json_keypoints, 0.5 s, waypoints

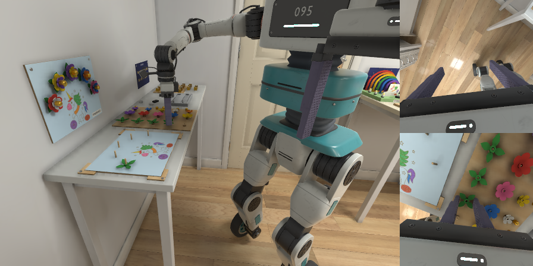R 386 -354 29, 0 0 -100, -36 -93 0, 38. L 386 275 217, 0 0 -100, 0 -100 0, 128. Base. Camera 686 353 352, -49 -75 -45, -84 54 2
{"right": {"points": [386.1, -354.7, 149.0, 396.8, -327.0, 29.1, 375.6, -381.5, 28.8]}, "left": {"points": [385.5, 275.0, 336.8, 385.6, 201.0, 216.8, 385.4, 349.0, 216.8]}, "base": [0.0, 0.0, 0.000]}

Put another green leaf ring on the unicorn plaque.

{"right": {"points": [446.8, -319.7, 192.2, 458.7, -294.5, 72.2, 434.0, -345.2, 72.3]}, "left": {"points": [385.4, 275.1, 336.9, 385.6, 201.1, 216.8, 385.4, 349.1, 216.9]}}
